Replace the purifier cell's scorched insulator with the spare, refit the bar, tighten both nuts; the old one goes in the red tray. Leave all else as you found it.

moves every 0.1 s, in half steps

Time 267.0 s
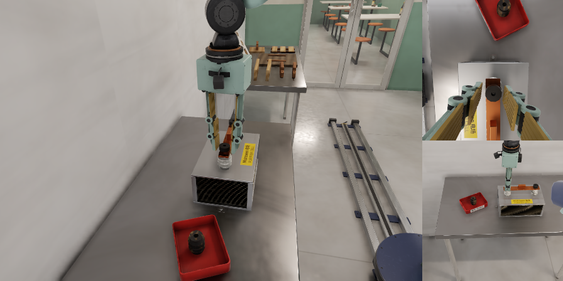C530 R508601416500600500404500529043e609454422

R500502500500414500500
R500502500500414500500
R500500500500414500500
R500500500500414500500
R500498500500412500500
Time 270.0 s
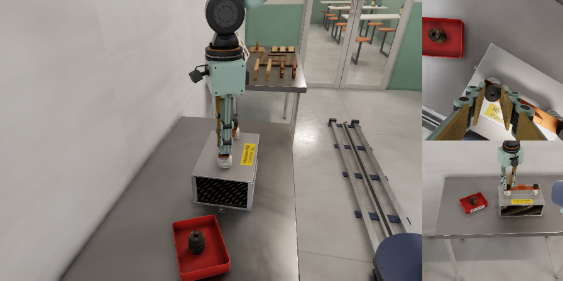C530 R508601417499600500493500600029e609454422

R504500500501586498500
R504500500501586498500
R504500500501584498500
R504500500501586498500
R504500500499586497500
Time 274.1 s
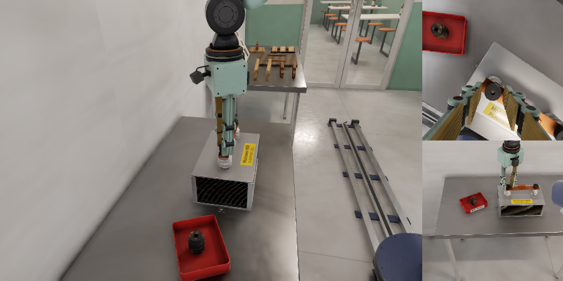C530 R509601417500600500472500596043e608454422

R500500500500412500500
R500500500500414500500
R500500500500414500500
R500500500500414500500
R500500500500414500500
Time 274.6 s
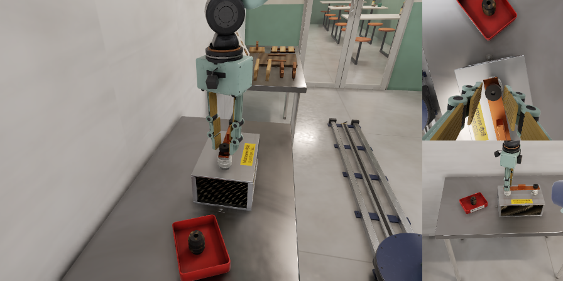C530 R509601417500600500416500554043e608455422

R500500500500414500500
R500500500500412500500
R500500500500412500500
R500500500500414500500
R500500500500414500500
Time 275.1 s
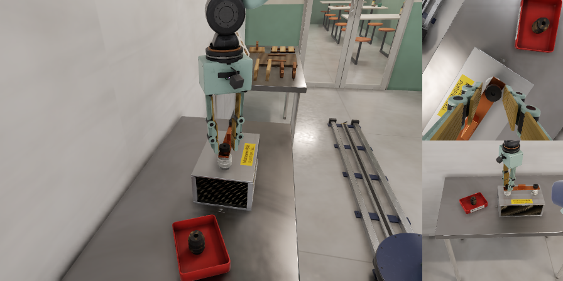C530 R509601417500600500404500472043e609454422

R500500500500414500500
R500500500500414500500
R500500500498414499500
R500500500498412499500
R500500500500422500476
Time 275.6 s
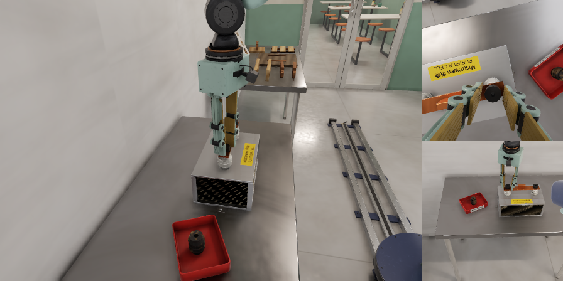C530 R508601417500600500451500413043e608455422

R500498500500452500500
R500500500500492500500
R500500500500538500500
R500500500500570500500
R500500500500584500500
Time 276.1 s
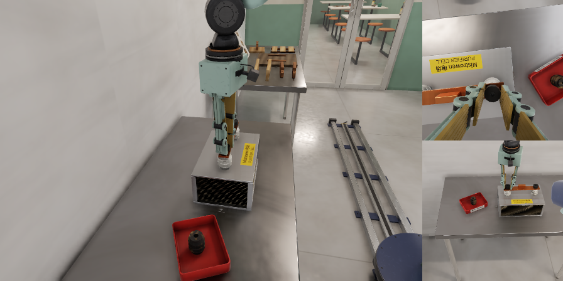C530 R508601416500600500448500415030e608454422

R500500500500588500500
R500500500500588500500
R501500503500586500500
R501500503500584500500
R501500503500586500500
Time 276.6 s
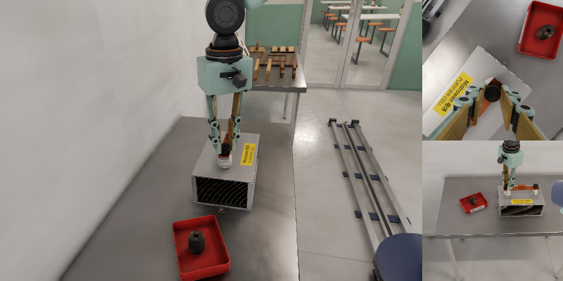C530 R508601416500600500403500476030e609454422

R502500501500586500500
R502500501501586498500
R504500501501586498500
R503500503501586498500
R504500501501586498500
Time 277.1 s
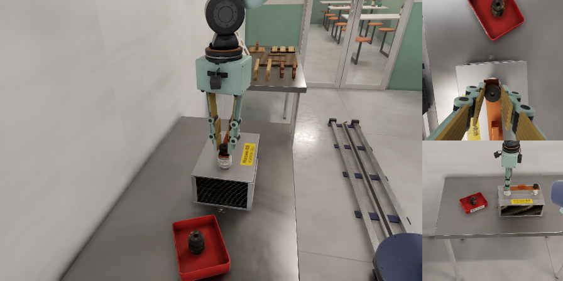C530 R508601416500600500413500550030e608455422

R504500501501586498500
R504500501501586498500
R504500501501586498500
R504500501501586498500
R504500501501586498500
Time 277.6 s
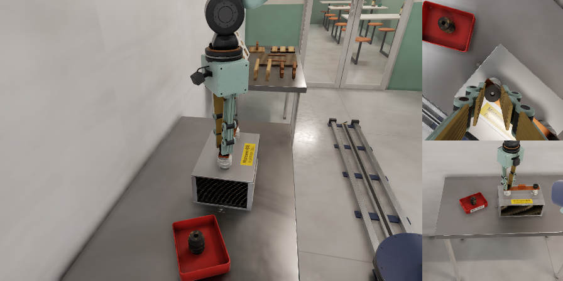C530 R508601416500600500465500594030e608455422

R504500500501586498500
R504500500501586498500
R504500500501586498500
R504500500501584498500
R504500500501584498500
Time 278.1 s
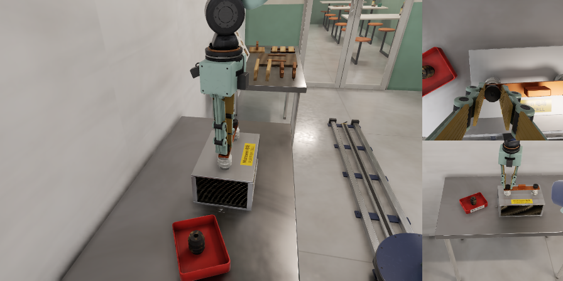C530 R508601417500600500541500591030e608455422

R504500500501586498500
R504500500501586498500
R505500498501586498500
R503500497501586498500
R503500497498586499500
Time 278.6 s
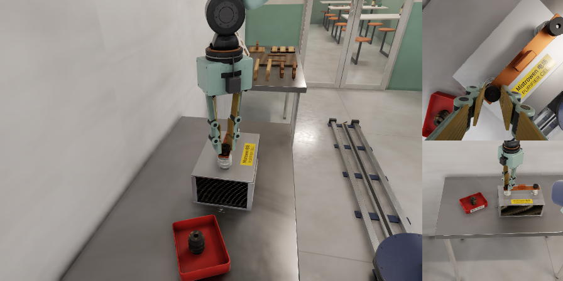C530 R508602417500600501595500530030e608454422

R503500499498586499500
R503500499498586499500
R503500497500586500500
R503500497500586500500
R501500496500586500500
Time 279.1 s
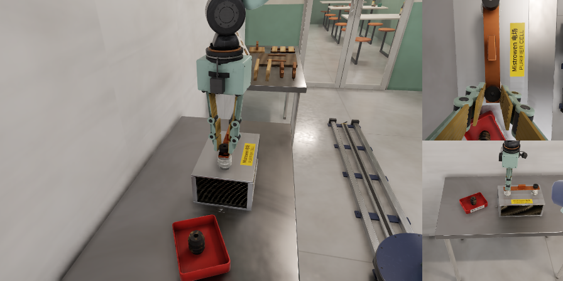C530 R508602417500600500590500455030e609454422

R501500498500570500500
R501500498500538500500
hold
hold
R501500498500502500513
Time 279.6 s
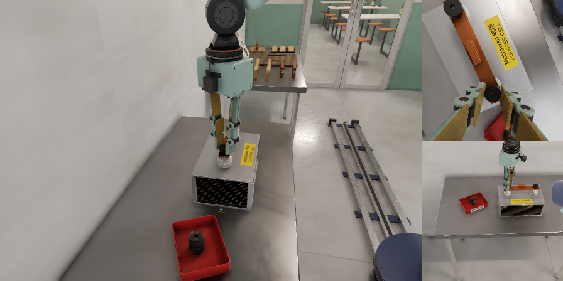C530 R508602417500600500571500429030e609454422

R501500498500500500500
R501500498500486500500
R501500498500468500500
R500500500500444500500
R500500500500424500500
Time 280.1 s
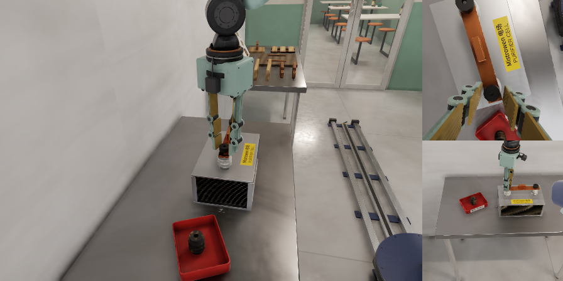C530 R508602416500600500580500440043e609454422

R500500500500414500500
R500500500500412500500
R500500500500412500500
R500500500500414500500
R500500500501414498500
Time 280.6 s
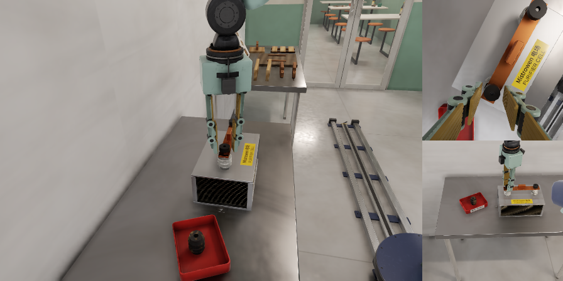C530 R508602416500600500598500519043e609454422

R500500500501412498500
R500500500500412500500
R500500500500414500500
R499500502500414500500
R500502500500414500500
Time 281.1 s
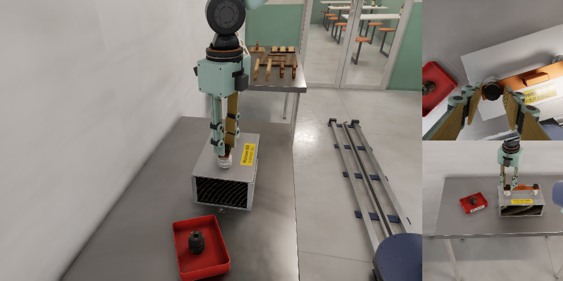C530 R508602416500600500556500583043e608455422

R500500500498414499500
R500498500500412500500
R500500500500414500500
R500500500500414500500
R500500500500414500500
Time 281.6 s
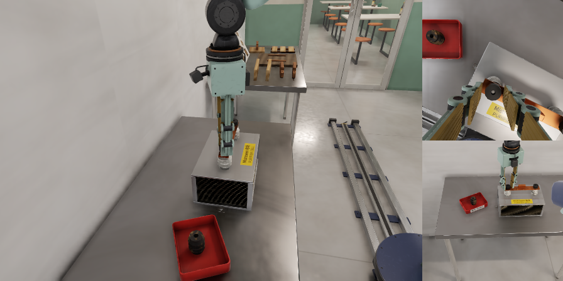C530 R509601416500600500482500598043e609454422

R500500500500412500500
R500500500500414500500
R500500500500414500500
R500502500500414500500
R500498500500412500500
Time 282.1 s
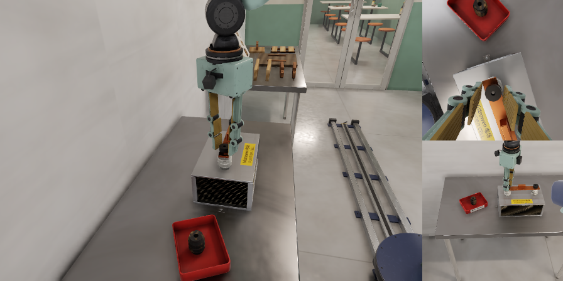C530 R509602417500600500418500557043e608455422

R500498500500412500500
R500500500500414500500
R500500500500414500500
R500500500500414500500
R500500500500414500500
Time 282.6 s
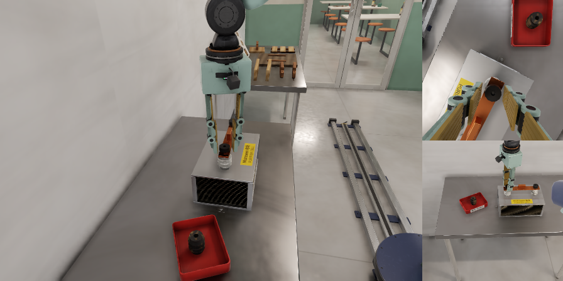C530 R508602417500600500401500483043e609454422

R500500500500414500500
R500500500500412500500
R500500500500412500500
R500500500500414500500
R500500500500414500500
